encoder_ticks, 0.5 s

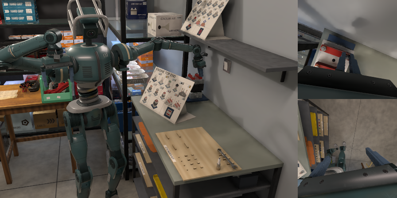R joints 136 63 -101 108 -60 111 -131, 359 -299 417, 0 0 -100, 0 -100 0, 110. L joints 57 106 -75 55 100 -67 30, 182 830 202, 7 26 -96, 98 -19 2, 12. Torso joints 481. Base. Camera 1558 -638 842, -75 53 -40, 58 82 1
3592,2760,895,3275,1363,3312,556,110,2698,3259,1199,2677,3184,1281,2393,12,481,0,0,2048

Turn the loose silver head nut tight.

3592,2759,895,3276,1364,3313,557,110,2808,3244,1129,2569,3323,1248,1734,9,481,0,0,2048
